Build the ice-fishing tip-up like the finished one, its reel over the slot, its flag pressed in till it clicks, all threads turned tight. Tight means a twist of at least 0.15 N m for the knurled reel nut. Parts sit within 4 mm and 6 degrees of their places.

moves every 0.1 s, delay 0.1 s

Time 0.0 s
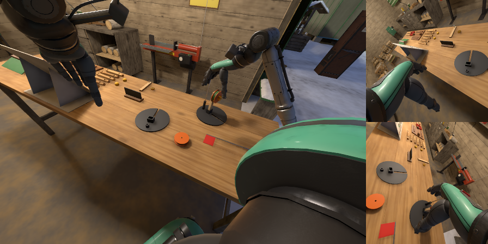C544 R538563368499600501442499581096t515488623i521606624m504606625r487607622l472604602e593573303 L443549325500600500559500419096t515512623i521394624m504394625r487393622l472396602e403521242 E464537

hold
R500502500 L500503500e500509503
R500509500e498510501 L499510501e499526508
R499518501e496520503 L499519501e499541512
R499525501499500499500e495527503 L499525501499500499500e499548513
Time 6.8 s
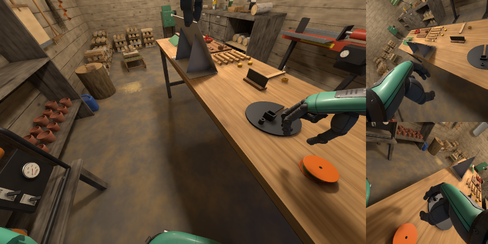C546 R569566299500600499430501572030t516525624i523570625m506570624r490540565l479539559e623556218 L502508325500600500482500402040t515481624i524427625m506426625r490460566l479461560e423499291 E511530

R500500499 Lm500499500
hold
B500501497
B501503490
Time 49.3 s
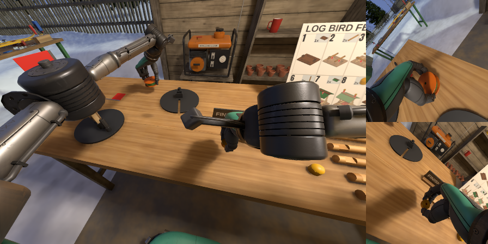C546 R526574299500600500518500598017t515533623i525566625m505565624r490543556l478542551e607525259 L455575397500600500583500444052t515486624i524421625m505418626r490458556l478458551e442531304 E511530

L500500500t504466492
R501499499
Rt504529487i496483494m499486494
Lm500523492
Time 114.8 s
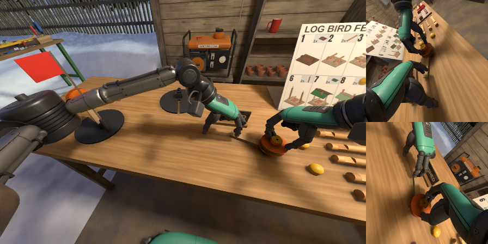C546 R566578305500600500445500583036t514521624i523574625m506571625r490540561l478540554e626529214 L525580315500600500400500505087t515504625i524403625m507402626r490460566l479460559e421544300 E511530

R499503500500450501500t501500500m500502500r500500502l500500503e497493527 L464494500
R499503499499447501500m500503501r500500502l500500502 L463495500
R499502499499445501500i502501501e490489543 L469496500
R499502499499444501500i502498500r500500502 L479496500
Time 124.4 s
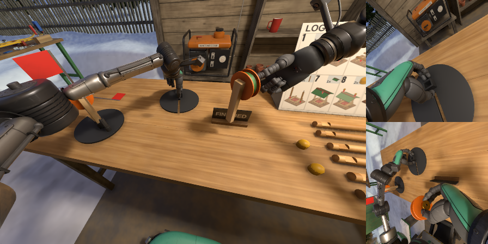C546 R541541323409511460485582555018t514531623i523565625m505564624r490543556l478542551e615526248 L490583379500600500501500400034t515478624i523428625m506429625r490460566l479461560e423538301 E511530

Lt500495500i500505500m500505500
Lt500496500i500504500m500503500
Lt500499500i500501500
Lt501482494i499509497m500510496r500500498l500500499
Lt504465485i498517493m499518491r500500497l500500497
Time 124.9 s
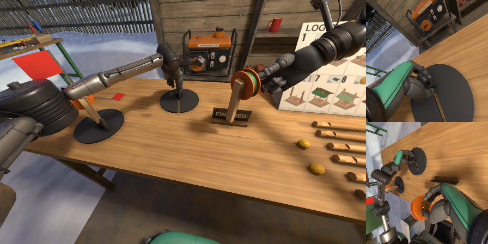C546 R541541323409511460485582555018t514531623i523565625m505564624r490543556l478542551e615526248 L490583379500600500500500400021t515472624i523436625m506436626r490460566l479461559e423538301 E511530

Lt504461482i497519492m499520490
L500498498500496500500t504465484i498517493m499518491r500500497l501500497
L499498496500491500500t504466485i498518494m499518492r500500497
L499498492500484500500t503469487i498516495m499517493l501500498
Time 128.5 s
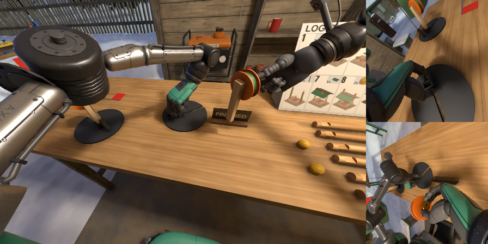C546 R541541323409511460485582555019t514530624i522564625m506564624r490543556l478542551e615526248 L490583345499600500589501546024t516475625i524435625m507435626r490457556l478459551e453521302 E511530

Lt500506500i500492500m500492500r500501502l501502503
Lt499504500m500491500r500502506l500502505
Lm499493500r500501504l500501503
Lr500503504l500500502
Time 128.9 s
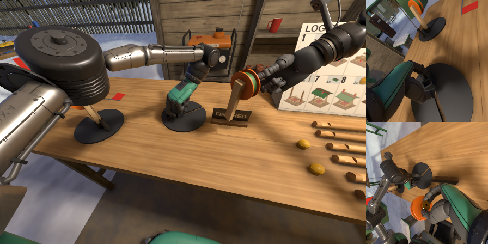C546 R541541323409511460485582555019t514530624i522564625m507564624r490543556l478542551e615526248 L490583345499600500589501546038t516480625i524427625m507427625r490459560l478461555e453521302 E511530

Lr500502503l501500502
L499499500r500501503
L499495500
L499490499m500500499r500500502l500500502e499491498
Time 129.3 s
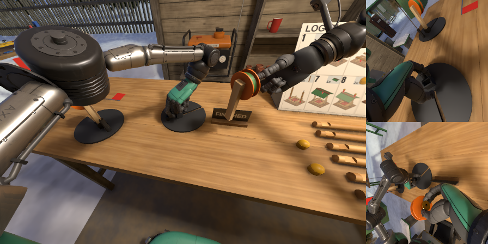C546 R541541323409511460485582555019t514530624i522564625m507564624r490543556l478542551e615526248 L490583345499600500589501546040t515480625i524427625m506424625r490461563l479461557e453521302 E511530

L499482493500503500500m500502500r500499502e497482497
R499499500 L498475486500506500500l500500502e491473494
R492500503e498499501 L496472473500513500500m500502501e482462489
R482501508e493500512 L494472460500519500500e478450482
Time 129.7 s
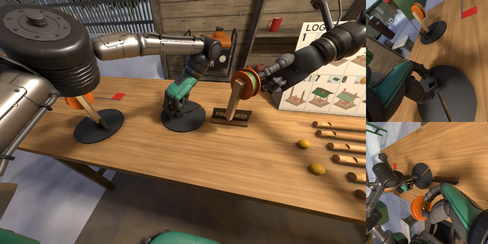C546 R541541323409511460485582555019t514530624i522564625m507564624r490543556l478542551e615526247 L490576342500600500591500543039t515480625i524427625m506425625r490460566l478461559e451514300 E511530

R468503517 L492474452500524500500e476451477
R455504525501500500500e476506533 L492475450499528500500e473461477
R447504529 L493477455499532500500e473472480
R444504531501500501500 L496479462499534500500
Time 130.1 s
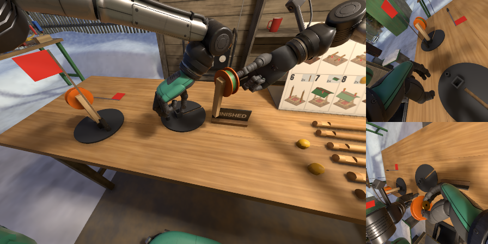C546 R529542330409511459485582555019t514530624i522564625m507564624r490543556l478542551e609526257 L487565323500600501600500510039t515480625i524427625m506426626r490460566l478461559e440494292 E511530

R445504530 L500485473499536501500
R449505527501500500500 L504491485499536501500
R462503521e467507521 L507500496499534500500
R475501514501501501500 L508507503500531500500
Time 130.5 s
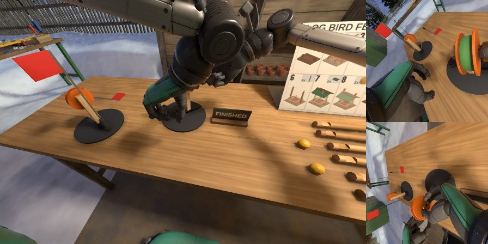C546 R506544342410511458484582556019t514530624i522564625m507564624r490543556l478542551e592528272 L487559312500600500591500459039t515480625i524427625m506426626r490460566l478461559e431488286 E511530

R489500507t505526490 L507510503500523500500e493502500
L505509501500515500500
L503504500500507500500
R500500499
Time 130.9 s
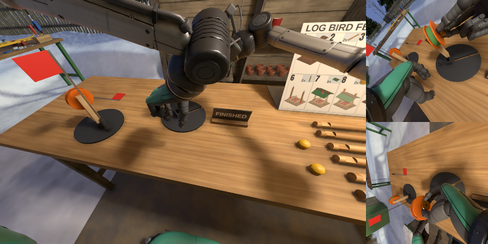C546 R499545346409510459484581556019t514530624i522564625m507564624r490543556l478542551e586530275 L490562312500600500571500430039t515480625i524427625m506427626r490460566l478461559e428489286 E511530

L500500500
hold
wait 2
R500500499
R499502498
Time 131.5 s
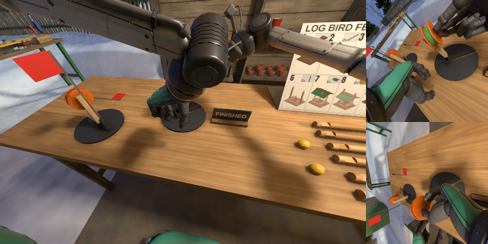C546 R499545346409510459484581556019t514530624i522564625m507564624r490543556l478542551e586530275 L490563313500600500570500429039t515480625i524427625m506427626r490460566l478461559e428490286 E511530

R498505497499501500500
R498507497498502500500
R499507497
R500506498
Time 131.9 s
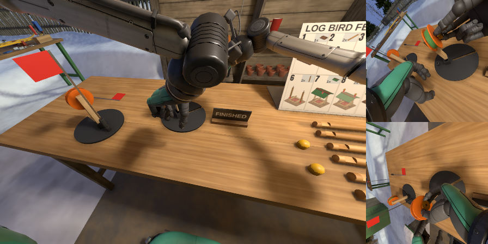C546 R499548345409510461485582555019t514530624i522564625m507564624r490543556l478542551e587531275 L490563313500600500570500429039t515480625i524427625m506427626r490460566l478461559e428490286 E511530

R499504498
R499503497
R499502497499500500500
R500502499
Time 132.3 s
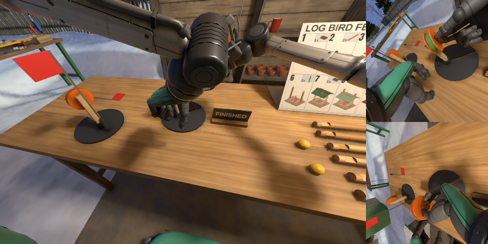C546 R499550344409510461485582555019t514530624i522564625m507564624r490543556l478542551e588532274 L490563313500600500570500429039t515480625i524427625m506427626r490460566l478461559e428490286 E511530

R500502501498500501500
R501503503496500501500
R501503504495500501500
R501503504495500502500
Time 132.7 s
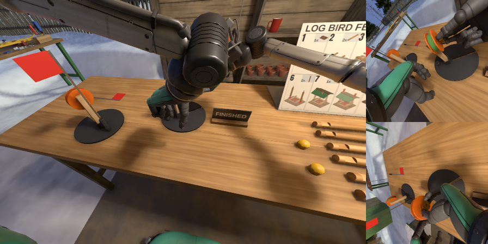C546 R499551346408507460484585551019t514530624i522564625m507564624r490543556l478542551e586533275 L490563313500600500570500429039t515480625i524427625m506427626r490460566l478461559e428490286 E511530

R501503505496500502500
R502503505496500502500
R502503505496500502500
R501503504496500501500
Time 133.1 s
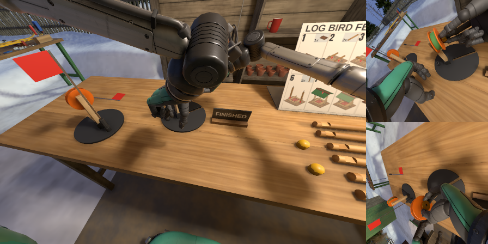C546 R500552348408502460482587546019t514530624i522564625m507564624r490543556l478542551e584535276 L490563313500600500570500429039t515480625i524427625m506427626r490460566l478461559e428490286 E511530

R501501503497500501500
R501500502498500501500e496506502
Re497506501
hold
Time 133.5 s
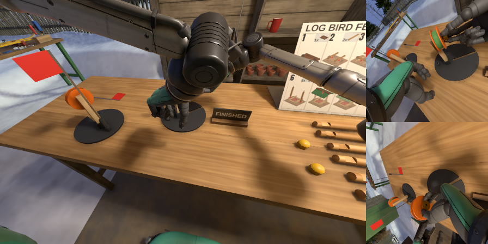C546 R500553349408499460481588542019t514530624i522564625m507564624r490543556l478542551e581536277 L490563312500600500570500429039t515480625i524427625m506427626r490460566l478461559e428490286 E511530

hold
hold
hold
R500501500499500500500
R500503500499500499500
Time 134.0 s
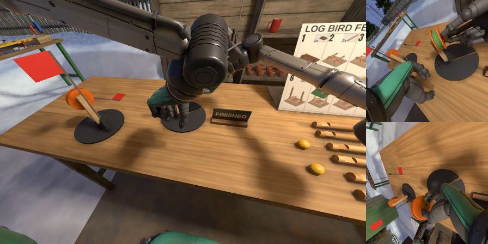C546 R500553349408499460480588542019t514530624i522564625m507564624r490543556l478542551e581537278 L490563313500600500570500429039t515480625i524427625m506427626r490460566l478461559e428490286 E511530

R500507500499500499500
R500508501499500499500
R500507501498500500500
R500505500
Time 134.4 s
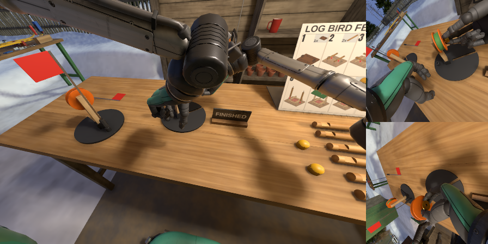C546 R500556349408500460482589541019t514530624i522564625m507564624r490543556l478542551e580538278 L490563313500600500570500429039t515480625i524427625m506427626r490460566l478461559e428490286 E511530

hold
R499501499500500499500
R499501500
hold
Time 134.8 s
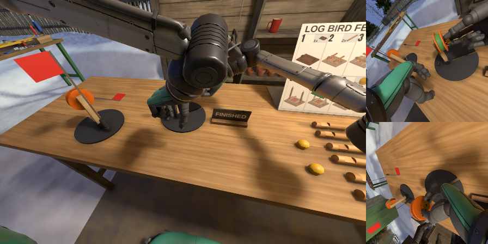C546 R500557350408499460482590540019t514530624i522564625m507563624r490543556l478542551e579539278 L490563313500600500570500429039t515480625i524427625m506427626r490460566l478461559e428490287 E511530

hold
hold
Lt500503501i499495501m500504497
Lt500513502i497485502m499518487
Lt500524500i494475500m499528469
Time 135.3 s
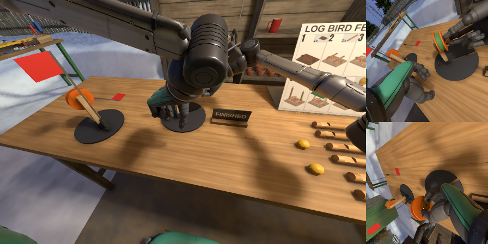C546 R500557350408499460482590540019t514530624i522564625m507563624r490543556l478542551e579539278 L490563313500600500570500429040t515482625i524424626m506429624r490460566l478461559e428490286 E511530

Lt500527498i493474497m500524460
Lt500520497i494483497m501512466
Lm501503482
Lm501502493
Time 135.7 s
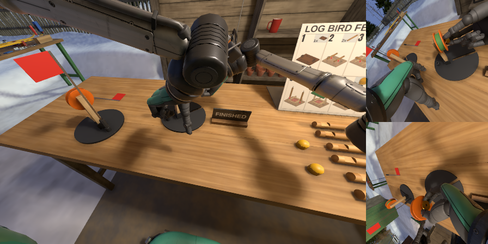C546 R500557350408499460482590540019t514530624i522564625m507563624r490543556l478542551e579539278 L490563313500600500570500429070t515511623i516395624m506457579r490460566l478461559e428490286 E511530

Lm500500495
hold
Li500498499
hold
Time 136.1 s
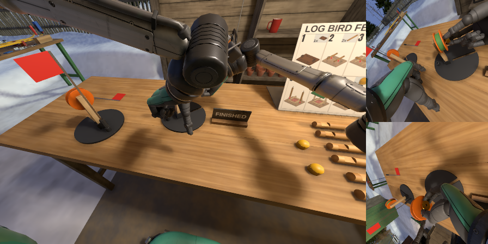C546 R500557350408499460482590540019t514530624i522564625m507563624r490543556l478542551e579539278 L490563313500600500570500429070t515512623i515396624m506457574r490460566l478461559e428490286 E511530

hold
hold
Rt504521493i499488496m499493497 Lt500493501i499502500
Rt501507498i500496499m500497499 Lt500488501i499508500
Rt500499500i500501500m500501500 Lt500485501i500510500
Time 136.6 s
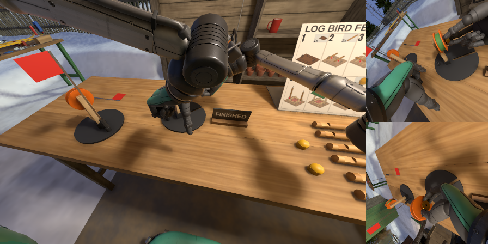C546 R500557350408499460482590540019t514530624i523564625m506563624r490543556l478542551e579539278 L490563313500600500570500429064t515508624i515401626m506457574r490460566l478461559e428490286 E511530

Rt500499500 Lt500487500
Rt500499500i499502500m500502500 Lt500488500i500508499
Rt500499500i500503500m500503500 Lt500487500i500511500
Rt500495499i500506500m500506500r500499501l500499501 Lt500487500i500512500
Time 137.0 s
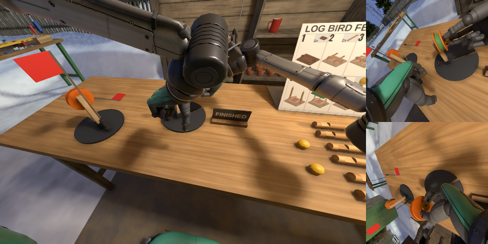C546 R500557350408499460482590540024t514527624i522566625m507565624r490543556l478542551e579539278 L490563313500600500570500429042t515492624i515413625m506457574r490460566l478461559e428490286 E511530

Rt500491500i501508501m500508501r500499502l500500503 Lt500489500i500512500
Ri501505501m500507501r500498506l500499504 Lt500495500
Rt501496501r500499504l501498506 Lt501490498i501512498m500500499r500500499l501500499
Ri500501500r500498506 Lt500502500i500502500m500499500r499500500l501500500
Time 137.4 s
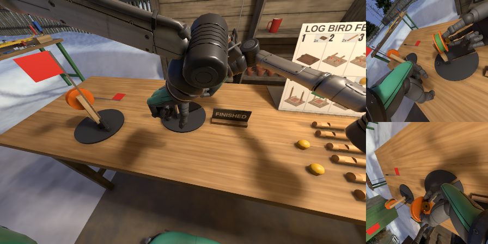C546 R500557350408499460482590540040t514519624i523573626m507573625r490542560l478541554e579539278 L490563313500600500570500429024t515480624i515426625m506457574r490460566l478461559e428490286 E511530

Ri500501500r500499505l500500502 Lt500498500i500502500m500500501r500500501
Rt500501500r500499503l500500502 Lt501485497i502516497m500500499r500500499l500500499
Rr500500502 Lt500499500i500501500m500500501r501500500l500500501
Rl501499502 Lt500491498i500508498m500499500r500500499l500500499
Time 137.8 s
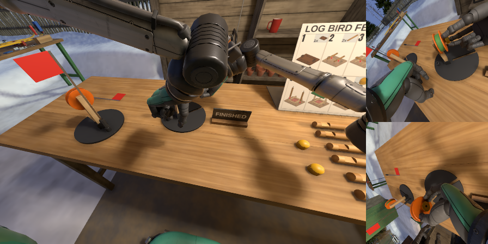C546 R500557350408499460482590540040t515519625i523574626m507574625r490540565l478540558e579539278 L490563313500600500570500429009t516471623i517437624m506457573r490460566l479461559e428490286 E511530

Rr500500501 Lt499508502i498491502m500500501r500500501l500500501
R501500500 L499499500500501500500
R504500501 L495493502500503500500
R507500503 L490485506500505500500i500498500
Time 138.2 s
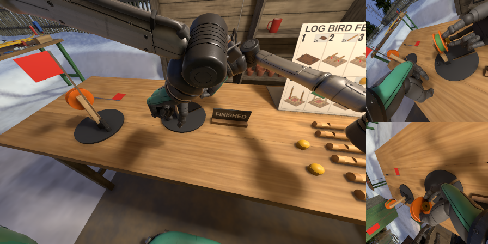C546 R500557350408499460482590540040t515519625i523574626m507574625r490540566l479539560e579539278 L490563313500600500569500428017t515475624i515431625m506457574r490460566l479461560e427490286 E511530

R513500505 L480472512499509501500
R517499507 L471461518499513502500
R515499506 L463458522499516502500
R509499504 L459460524499516503500e454517482
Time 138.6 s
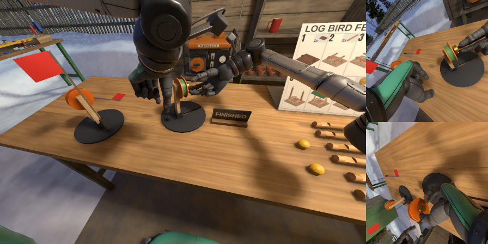C546 R507557352408499460482590540040t515519625i523574626m507574625r490540566l479539560e578539279 L478548320498600498555500416019t515477625i515430625m506457574r490460566l479461560e410491279 E511530

R505500502 L455465527499516504500
R502500501 L453469529499515504500
L451474529499514505500e469525488
L450480529499514506500
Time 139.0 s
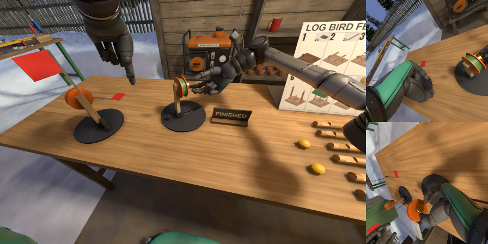C546 R508557353408499460482590540040t515519625i523574626m507574625r490540566l479539560e578538279 L460535330493600497537500407019t515477625i515430625m506457574r490460566l479461560e398498273 E511530

L448486531499513506500
L447490532499512506500e483524493
L447494532499512507500e486520493
L447499532500511507500
